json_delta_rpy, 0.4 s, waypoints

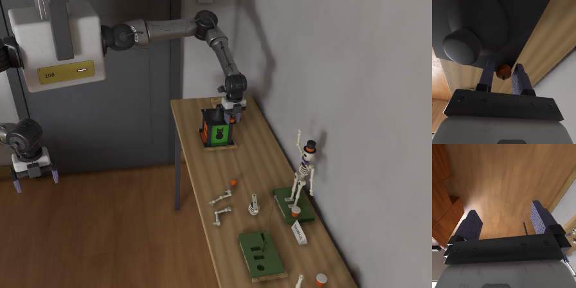R 579 -203 268, 0 0 -100, 0 100 0, 94. L 358 610 144, 0 0 -100, 10 100 0, 36. Base. Camera 1611 -199 1166, -68 40 -62, 46 89 7

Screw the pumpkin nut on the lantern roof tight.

{"right": {"position": {"x": -0.3, "y": -0.5, "z": 0.2}}, "left": {"position": {"x": -0.4, "y": 0.0, "z": 0.2}, "rotation": {"roll": 0.0, "pitch": 0.0, "yaw": 55.7}}, "base": {"forward": 0.0, "left": 0.1, "turn_left": 0.0}}
